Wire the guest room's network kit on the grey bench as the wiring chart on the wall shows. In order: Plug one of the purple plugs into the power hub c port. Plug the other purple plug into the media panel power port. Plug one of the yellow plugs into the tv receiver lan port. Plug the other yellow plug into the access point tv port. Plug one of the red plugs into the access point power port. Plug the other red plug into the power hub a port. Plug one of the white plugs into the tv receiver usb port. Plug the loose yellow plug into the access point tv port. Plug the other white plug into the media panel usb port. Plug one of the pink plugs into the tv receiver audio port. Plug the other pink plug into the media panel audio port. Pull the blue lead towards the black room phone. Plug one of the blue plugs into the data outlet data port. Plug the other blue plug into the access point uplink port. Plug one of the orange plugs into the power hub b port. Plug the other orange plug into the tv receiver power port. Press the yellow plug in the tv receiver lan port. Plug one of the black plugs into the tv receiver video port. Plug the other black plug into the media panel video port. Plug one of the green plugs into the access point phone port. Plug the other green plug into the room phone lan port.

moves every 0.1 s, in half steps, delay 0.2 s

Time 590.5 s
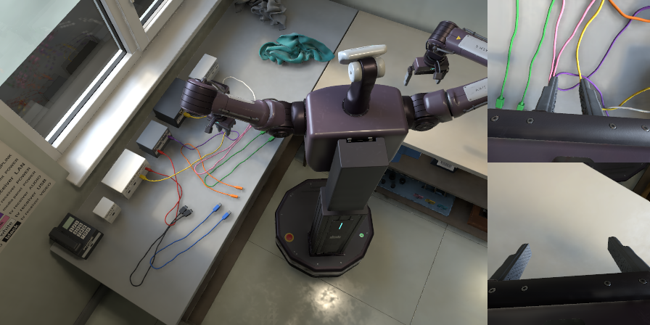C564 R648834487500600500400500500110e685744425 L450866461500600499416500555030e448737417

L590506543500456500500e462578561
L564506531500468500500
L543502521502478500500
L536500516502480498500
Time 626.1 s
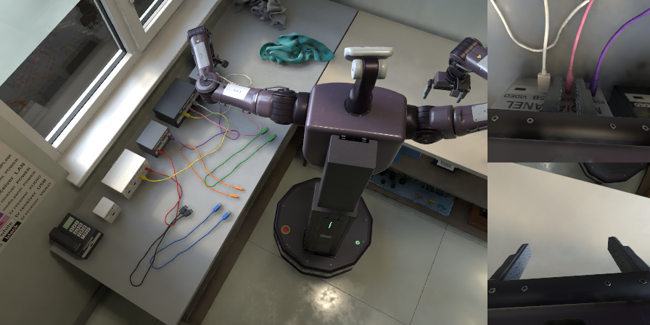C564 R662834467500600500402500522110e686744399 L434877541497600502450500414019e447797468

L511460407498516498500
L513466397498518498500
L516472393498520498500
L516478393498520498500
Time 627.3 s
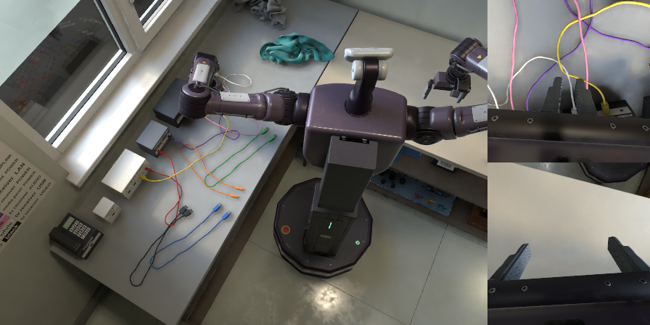C564 R662834467500600500402500522110e685744399 L439863493500600501427500432019e441756428

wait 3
L500498498
hold
hold
B498501501
B493504505
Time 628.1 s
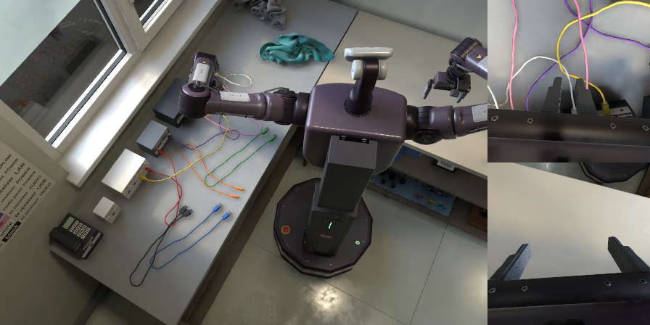C564 R662834467500600500402500522110e685744399 L439863493500600500427500432019e441756428

L499498496 B485509510
B477513514
B470517519
B463521523
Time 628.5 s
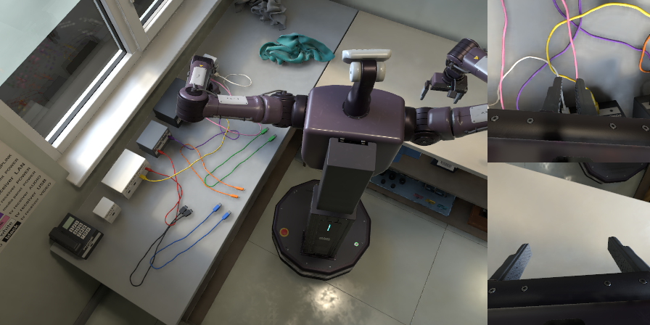C564 R658834466499600499402499520110e683744398 L434863487499600500428500431019e439756423

B457524527
B452526530
B447528532
B444530534
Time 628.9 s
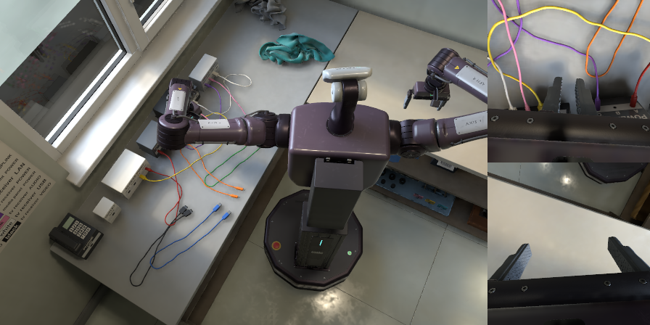C564 R640834457500600500401500512110e671744392 L415863461500600500433500425019e426756400

B442531536
B440532538
B439532538
B441531537
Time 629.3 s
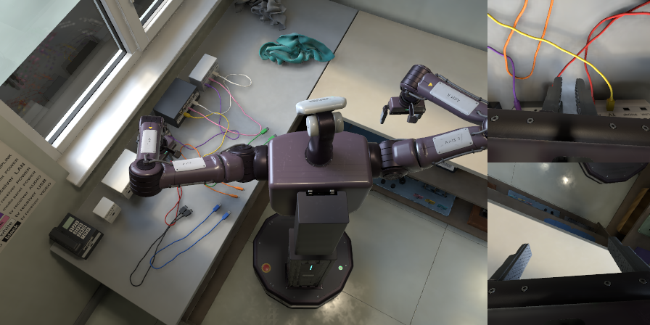C564 R619834445500600500400500503110e654744382 L394863428500600501441500419019e409756364

B443530535
B446529533
B450527531
B455524528
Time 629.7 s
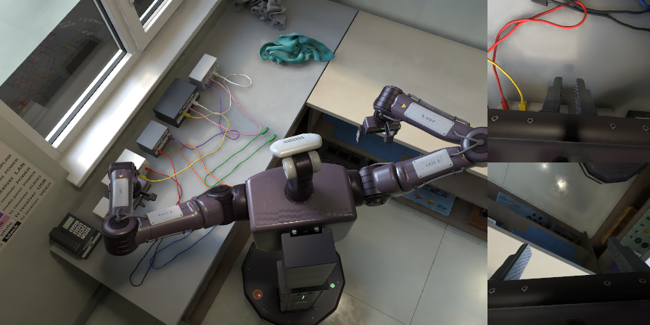C564 R592834426500600500400500490110e637744370 L371863380500600501452500413019e396756324

B461522525
B467519521
B474515516
B481510512
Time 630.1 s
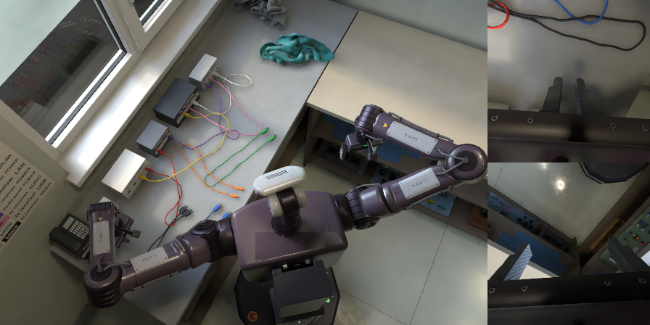C564 R576833411500600500402500482110e625744359 L360863347500600501459501409019e389756292

B489506507
hold
hold
hold
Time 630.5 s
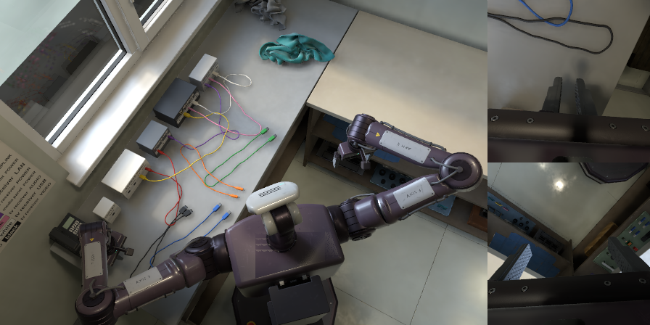C564 R571833405500600500402500479110e620744354 L357863334500600501462501408019e387756277

hold
hold
hold
hold
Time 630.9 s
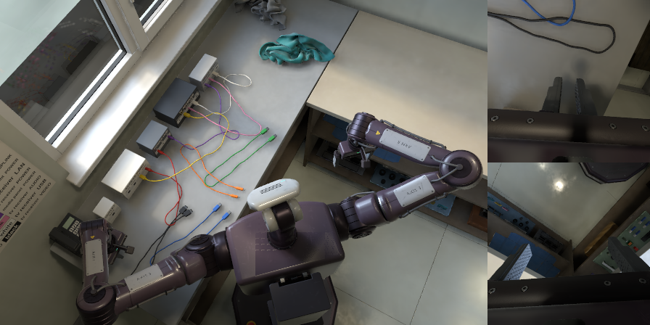C564 R571834406500600500402500479110e620744354 L357863336500600500462500408019e387756277

hold
L521504495500504500500
L545510487500508500500
L568516479500512500500
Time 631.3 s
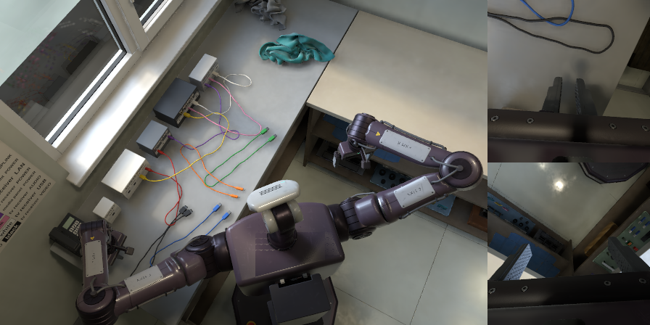C564 R571834406500600500402500479110e620744354 L357863335500600500461500408019e387756277

L581522477500516500500
L570522479500514500500
L549516486500508500500
L525508494500504500500
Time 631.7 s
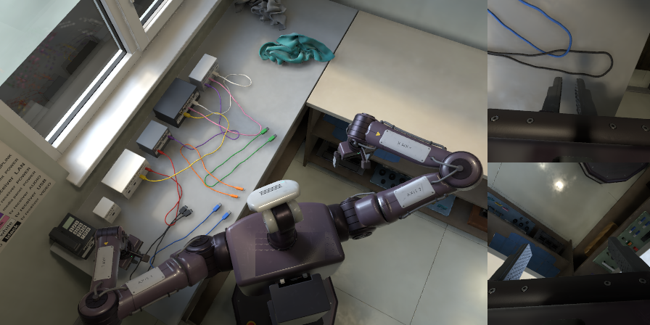C564 R571834406500600500402500479110e620744354 L372867331500600500452500412019e390754274

hold
hold
L501498496
L503500496
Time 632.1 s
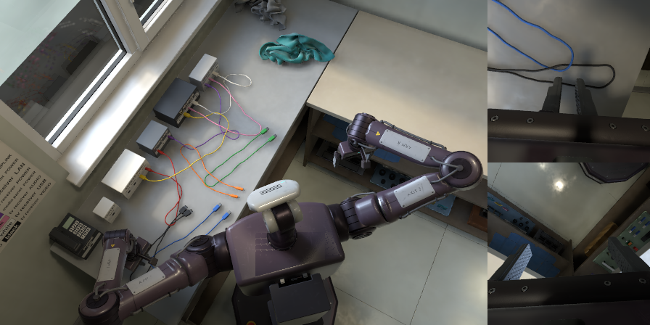C564 R571834406500600500402500479110e620744354 L377869330499600500450500413019e391753273

L508516491500494498500
L514536486500490498500
L517552483500486500500
L519562481500484500500
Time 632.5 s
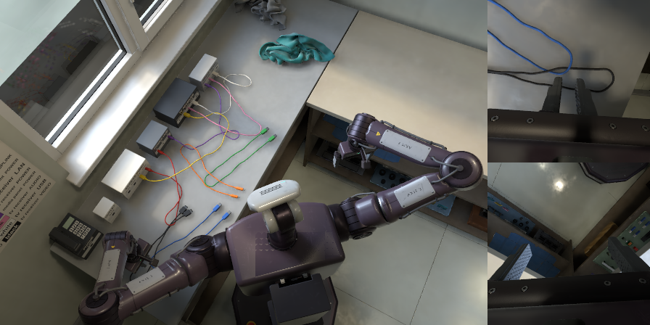C564 R571834406500600500402500479110e620744354 L377872328500600500453500412019e391753273

L512558486500490500500
L505548495500496500500
L502534498
L502520498
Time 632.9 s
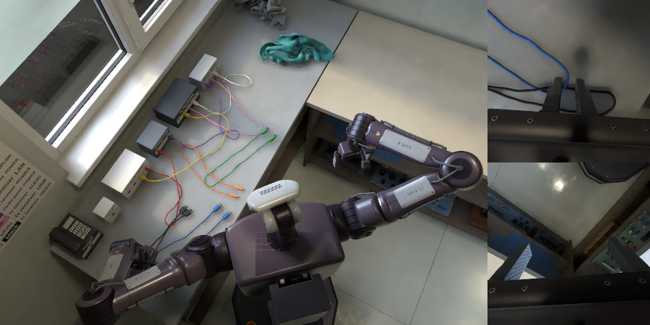C564 R571834406500600500402500479110e620744354 L380883325501600500460500408019e387757277

L502508498
hold
hold
L500498498500500500481
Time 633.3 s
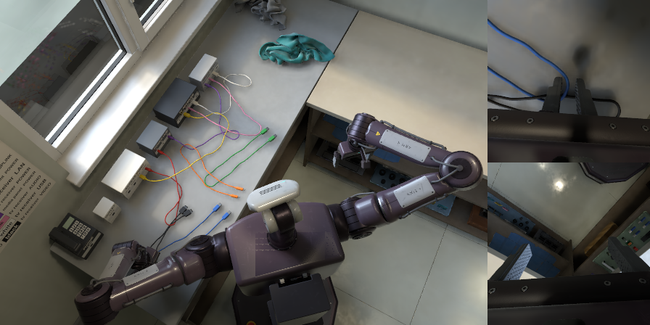C564 R571834406500600500402500479110e620744354 L381889325501600500461500408019e384760279

hold
hold
hold
hold
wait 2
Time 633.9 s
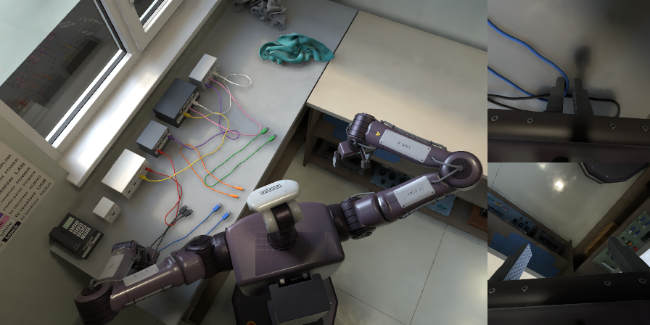C564 R571834406500600500402500479110e620744354 L380889325501600500461500408006e384760279

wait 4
L502500500
hold
L502500500
hold
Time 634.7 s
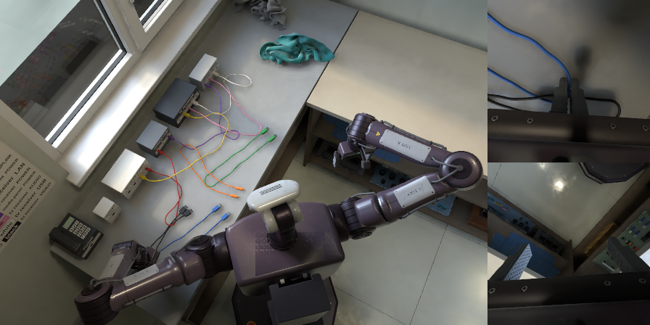C564 R571834406500600500402500479110e620744354 L381889325501600500461500408003e384760279

hold
L494486497
L487478494
L473484489
L460494485
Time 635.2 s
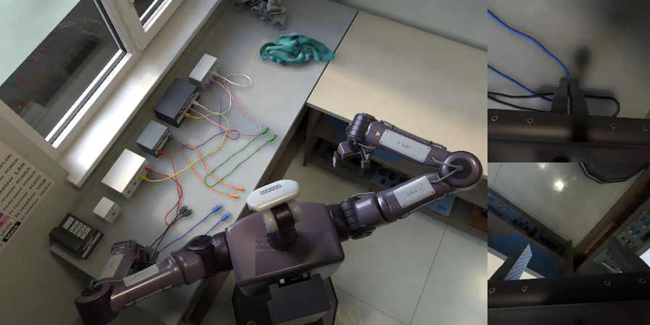C564 R571834406500600500402500479110e620744354 L380887325501600500461500408003e384760279

L450498482
L446498481500502500500
L445500479500504502500
L443500476500508502500
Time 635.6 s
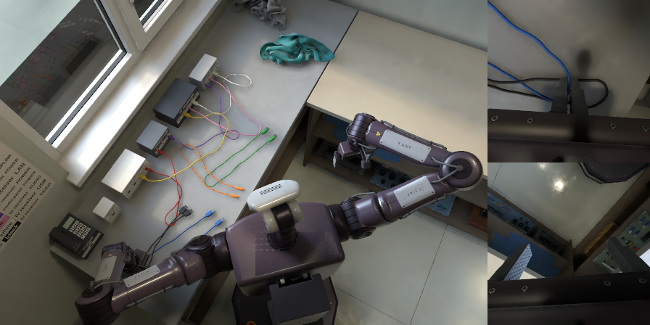C564 R571834406500600500402500479110e620744354 L370886322501600500460500408003e386758278

L441500474500510500500
L439500474500510500500
L439500474500512500500
L439500474500512502500
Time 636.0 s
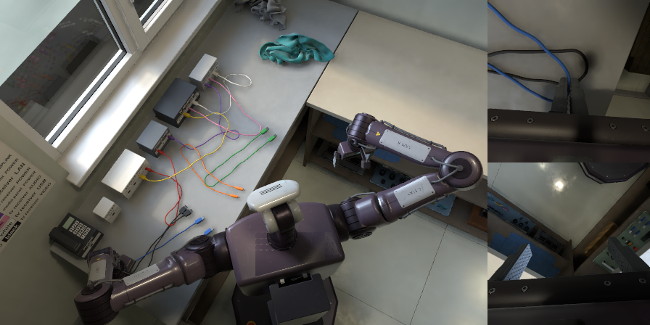C564 R571834406500600500402500479110e620744354 L357886317501600500455500411003e385758279

L441500474502512502500
L441498474500512500500
L441498474500510500500
L441500474500510502500
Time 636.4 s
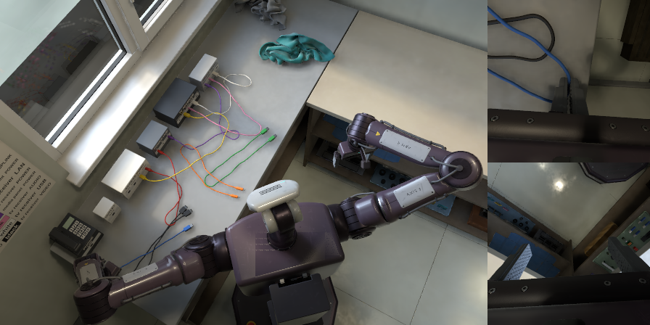C564 R571834406500600500402500479110e620744354 L343886312500600500447500416003e383760281

L441500474500512502500
L441500474500512500500
L449498479500510500500
L460498483500508502500
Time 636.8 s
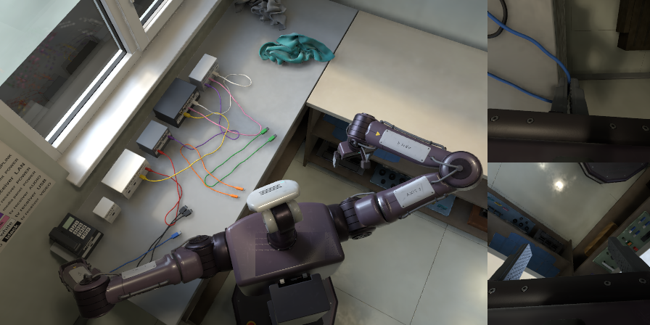C564 R571834406500600500402500479110e620744354 L331887307500600500440500420003e381763285

L480498488
hold
hold
hold
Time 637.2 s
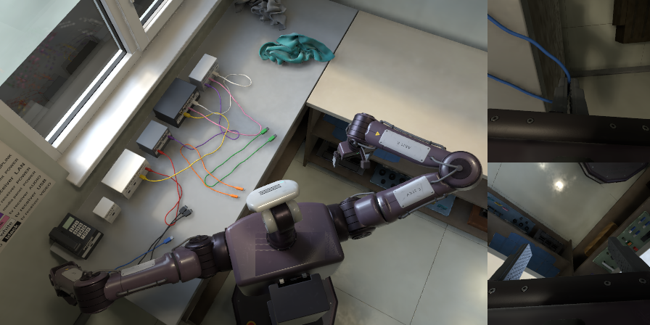C564 R571834406500600500402500479110e620744354 L322887304500600500436500423003e378767288

L500504500
L500510500500500498515
hold
hold
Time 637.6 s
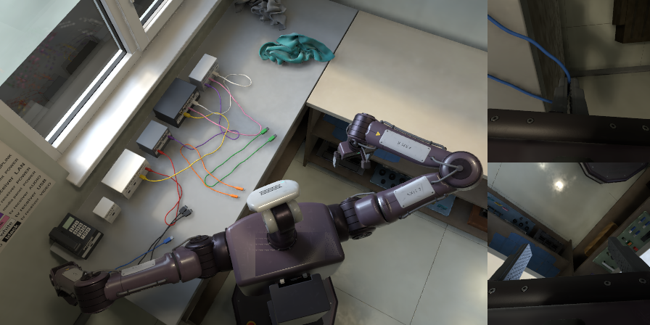C564 R571834406500600500402500479110e620744354 L322888304500600500436500423003e378767288

hold
hold
hold
hold
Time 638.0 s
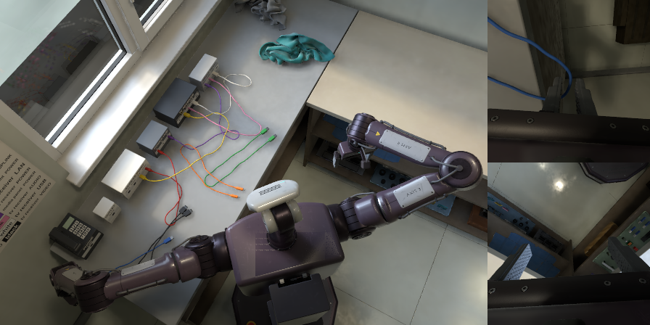C564 R571834406500600500402500479110e620744354 L322888304501600500436500423018e378768289

hold
L506476501
L511450506500504502500
L524434516502518502500
L540430527502536500500e524452476
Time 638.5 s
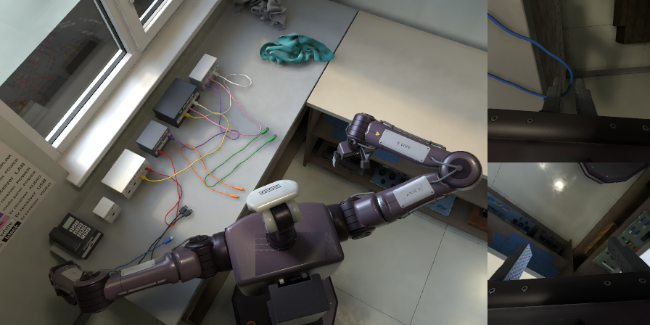C564 R570834406500600500402500479110e620744354 L322885305501600500435500424018e378767288

L549444535500552498500e523456484
L554464539500564500500
L558474542500570500500
L558476542500572500500
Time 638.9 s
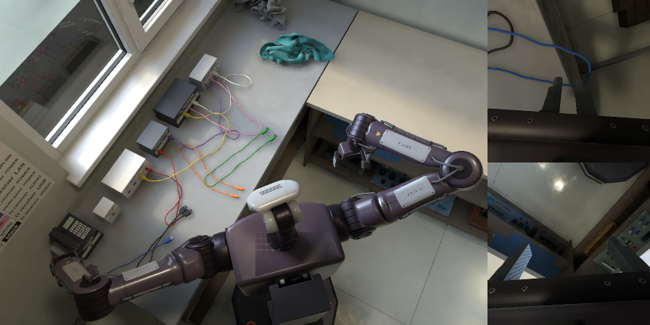C564 R571834406500600500402500479110e620744354 L330873310500600500418500442018e384756283

L558480542500572498500
L558484542500572498500
L560490542500572500500
L560496542500572500500
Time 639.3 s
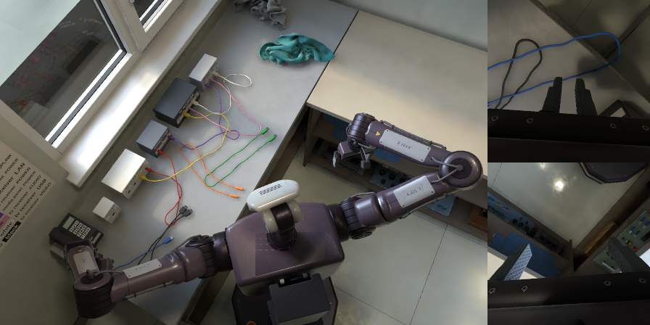C564 R571834406500600500402500479110e620744354 L344868321501600500400501501018e387748284

L560502542500574498500
L558506542502572498500
L554508539502566500500
L549506535500560500500
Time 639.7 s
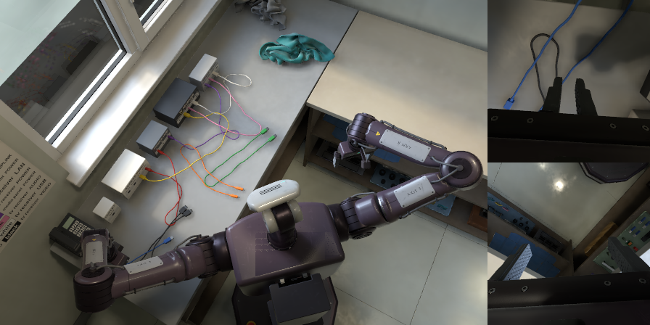C564 R571834406500600500402500479110e620744354 L357868330501600499416501555018e388744287

L536504526500544500500
L524502516502528500500
L513500506502514500500
hold
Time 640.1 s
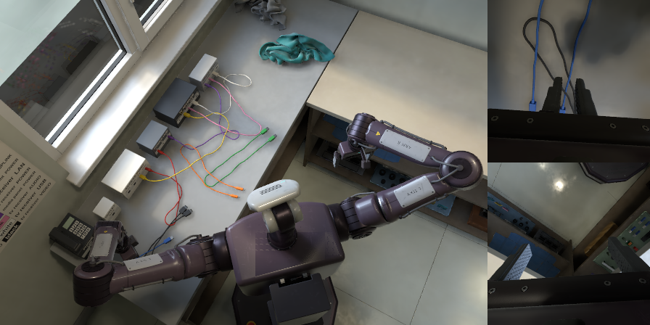C564 R571834406500600500402500479110e620744354 L366869337500600499444501583018e387744290

hold
L487516492500498500497
L474536486500496500500
L464552482500496500500
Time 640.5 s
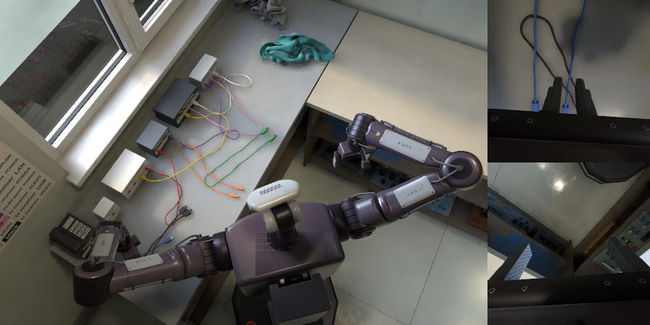C564 R571834406500600500402500479110e620744354 L367869337500600500447500585018e387744290

L461560481500496500500
L474558486
L491550492
L500534498
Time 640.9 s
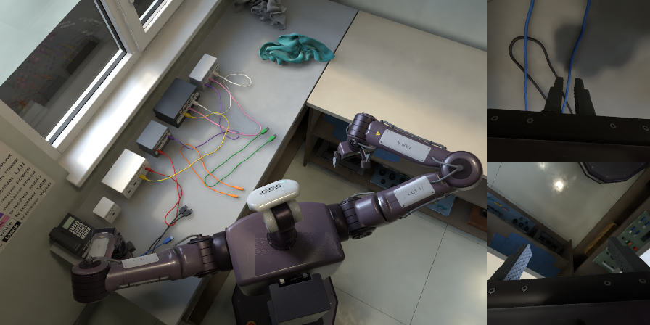C564 R571834406500600500402500479110e620744354 L359882334501600500445501583015e382751293

L502522498
L502510498500498500497
hold
hold
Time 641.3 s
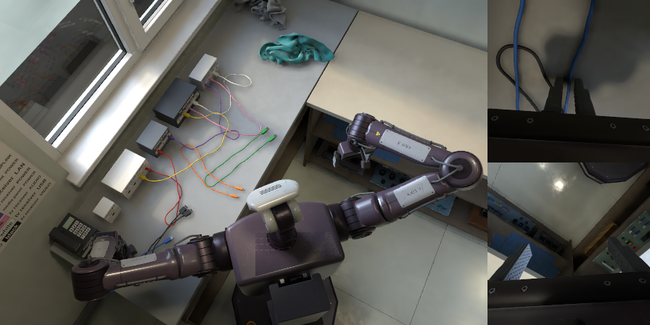C564 R571834406500600500402500479110e620744354 L358889334501600500445501583015e379758294

hold
L502500498500500500488
hold
hold
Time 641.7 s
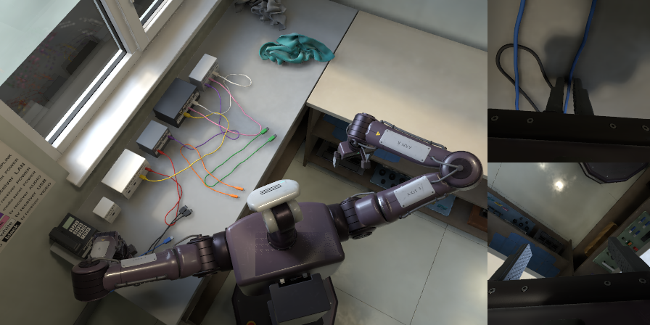C564 R571834406500600500402500479110e620744354 L358889334501600500444501583013e379758294

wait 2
L506482501
L510464504
L509450508500500502500
L511444508497500506500
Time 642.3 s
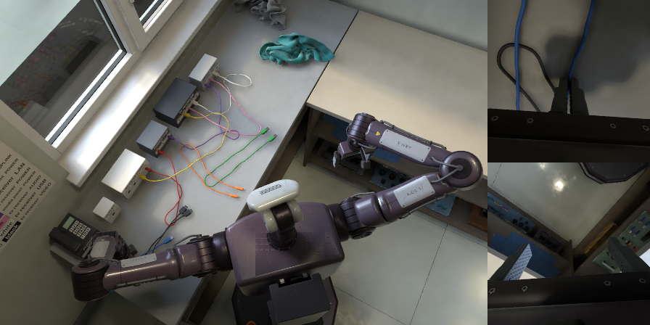C564 R571834406500600500402500479110e620744354 L359888334501600499444501583004e379757294

L513442508494500509500
L513442506492500513500
L511442506487500516500
L511442508487500518500
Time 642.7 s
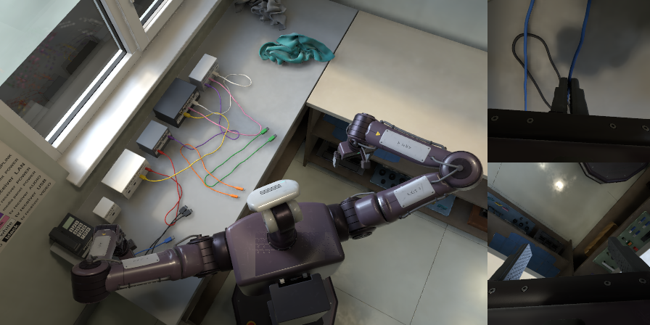C564 R571834406500600500402500479110e620744354 L361876336497600497444500583004e383749292

L507442507487498518500
L503440507487496518500
L495440505487494518500
L489442506485492518500e500488526
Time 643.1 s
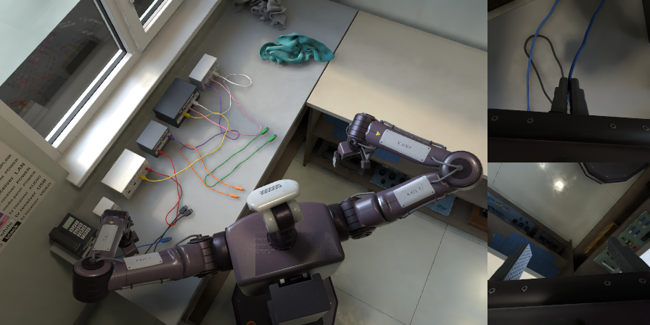C564 R571834406500600500402500479110e620744354 L363863338483598488444500583004e386744293

L476450510488488514500e497492532
L464460512492484509500e500488536
L455470513495482503500e501484541
L451478512498482502500e496494536
